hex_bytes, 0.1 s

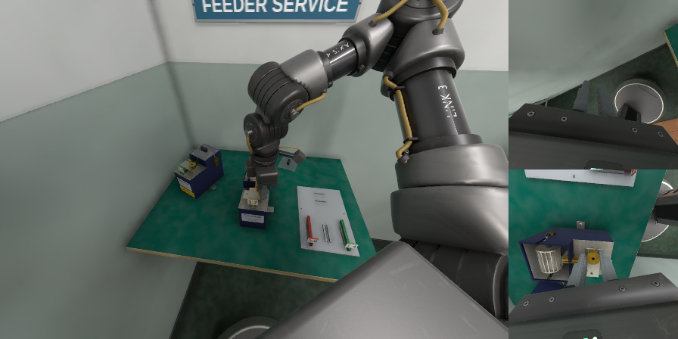R 25 380 332, 0 100 1, 16 1 -99, 24. L -335 203 29, -47 85 -23, 65 51 56, 16. Base. Head -26 42. Camera 525, 0 66 75, 100 0 0

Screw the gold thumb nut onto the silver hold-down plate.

7FF7FF8007F1810A42FF2800800800800800800DAA800800800800800
